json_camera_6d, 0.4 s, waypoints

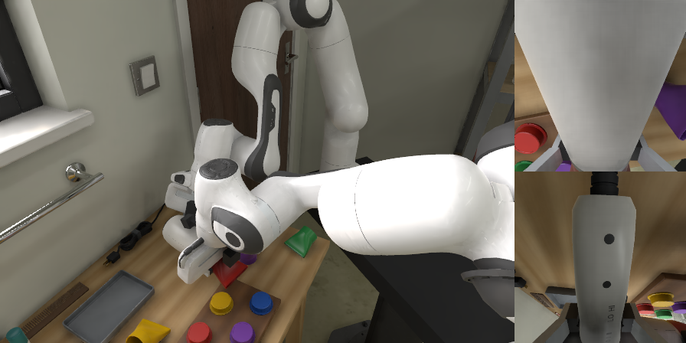R -154 149 882, -21 96 21, 91 27 -30, 37. L -91 206 779, -8 76 65, 64 -46 62, 48. Camera 702, -1 -83 -56
{"right": {"position": [-0.154, 0.149, 0.882], "rotation": [0.345, -0.124, 0.930, 0.915, 0.267, -0.303], "gripper": 0.037}, "left": {"position": [-0.091, 0.206, 0.779], "rotation": [-0.766, -0.464, 0.445, 0.638, -0.461, 0.617], "gripper": 0.048}}

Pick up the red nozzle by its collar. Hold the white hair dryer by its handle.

{"right": {"position": [-0.155, 0.148, 0.881], "rotation": [0.352, -0.122, 0.928, 0.913, 0.264, -0.311], "gripper": 0.027}, "left": {"position": [-0.087, 0.207, 0.779], "rotation": [-0.771, -0.465, 0.436, 0.631, -0.462, 0.624], "gripper": 0.038}}
